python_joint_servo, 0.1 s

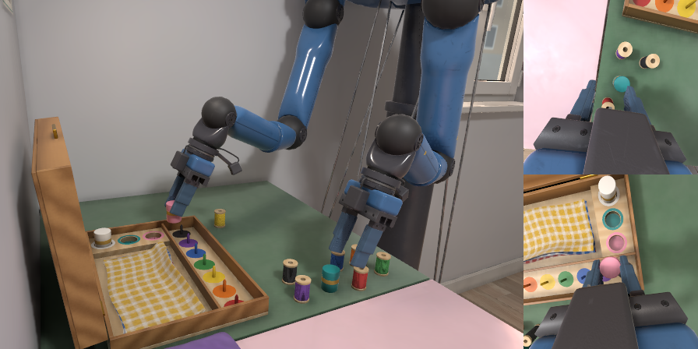R joints -28 18 93 -12 -87 26, 586 -2 87, 45 1 -89, 0 -100 -1, 32. L joints 26 -18 134 9 -96 -23, 365 314 84, 37 0 -93, 0 -100 0, 50. Torso joints 656. Base. Camera 814 795 410, -46 -84 -29, -88 47 5
right.servo_j([-0.481, 0.318, 1.620, -0.203, -1.518, 0.446])
right.gripper.move(0.032)
left.servo_j([0.451, -0.318, 2.346, 0.161, -1.676, -0.403])
left.gripper.move(0.050)
torso.move(0.656)
base.move(0.000, 0.000, 0.000)

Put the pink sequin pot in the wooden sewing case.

right.servo_j([-0.434, 0.375, 1.516, -0.187, -1.460, 0.412])
right.gripper.move(0.026)
